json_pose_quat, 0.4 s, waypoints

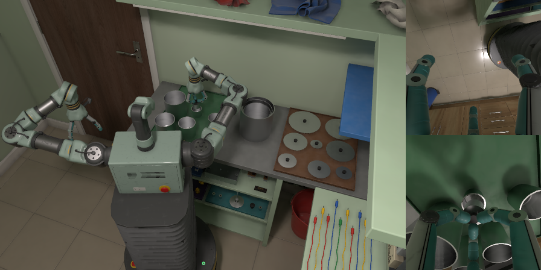R 553 -175 107, 0 0 -100, -97 -26 0, 13, tips 0 -14 131, 13 7 131, -12 7 131. L 294 370 176, 0 0 -100, 0 -100 0, 142, tips 0 82 147, 71 -41 147, -71 -41 147. Base. Camera -839 -258 1351, 68 3 -74, 0 -100 -3
{"right": {"position": [0.553, -0.175, 0.107], "rotation": [0.000, -0.792, 0.610, 0.001], "gripper": 0.013, "thumb": [0.000, -0.014, 0.131], "index": [0.013, 0.007, 0.131], "middle": [-0.012, 0.007, 0.131]}, "left": {"position": [0.294, 0.370, 0.176], "rotation": [0.000, 1.000, 0.001, -0.001], "gripper": 0.142, "thumb": [0.000, 0.082, 0.147], "index": [0.071, -0.041, 0.147], "middle": [-0.071, -0.041, 0.147]}, "base": [0.000, 0.000, 0.000]}

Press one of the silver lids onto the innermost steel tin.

{"right": {"position": [0.554, -0.175, 0.093], "rotation": [0.001, -0.792, 0.610, 0.000], "gripper": 0.000, "thumb": [0.000, -0.009, 0.128], "index": [0.006, 0.003, 0.126], "middle": [-0.004, 0.003, 0.125]}}
